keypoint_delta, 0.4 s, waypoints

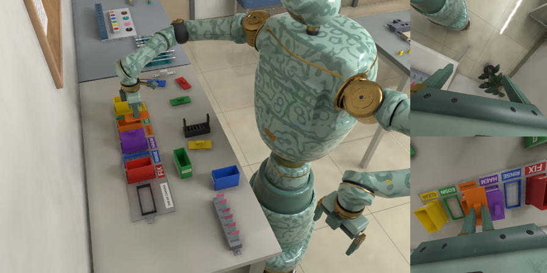R -268 902 1021, 1 100 0, 28 0 -96, 13. L 352 861 480, -1 100 0, 53 1 -85, 110. Base. Camera 1039, 0 71 70, 100 0 0

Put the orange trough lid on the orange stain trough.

R461523520498500495497500504 L500500500 B500500500
